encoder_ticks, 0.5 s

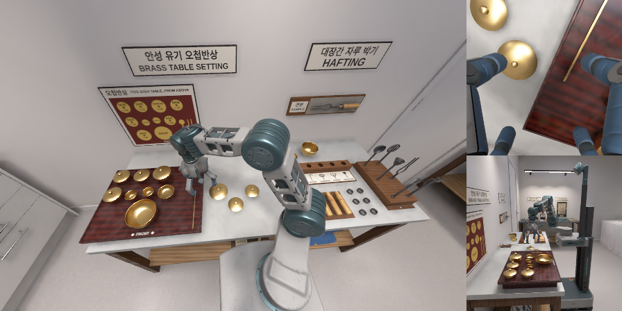R joints 30 -90 28 88 12 63 -17, 453 271 182, 9 -4 -100, 40 92 0, 123, tips 0 -72 158, 71 0 158, 0 71 157, -71 0 157. Torso joints 589. Base. Camera 20 155 781, 69 -6 -72, -9 -100 0
2384,1026,2369,3046,2187,2767,1852,123,0,-72,158,71,0,158,0,71,157,-71,0,157,589,0,0,2048

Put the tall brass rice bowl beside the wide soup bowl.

2515,1043,2298,3164,2207,2697,1721,124,0,-71,158,71,0,158,0,71,157,-71,0,157,585,0,0,2048
